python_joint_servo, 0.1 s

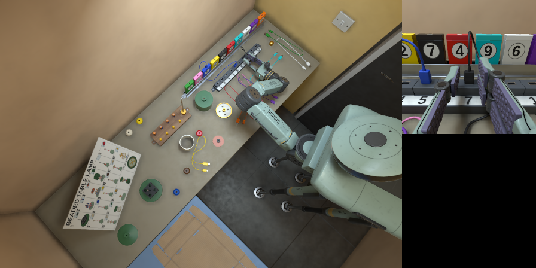R joints 8 106 123 118 -13 -101 52, 687 -406 70, 96 -25 -8, -25 -97 0, 27. Torso joints 607. Base. Camera 564 418 1440, 10 -21 -97, -87 -49 1
arm.servo_j([0.141, 1.843, 2.152, 2.055, -0.227, -1.757, 0.903])
arm.gripper.move(0.027)
torso.move(0.607)
base.move(0.000, 0.000, 0.000)

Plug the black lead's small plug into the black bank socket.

arm.servo_j([0.101, 1.877, 2.051, 2.140, -0.356, -1.749, 0.956])
arm.gripper.move(0.024)
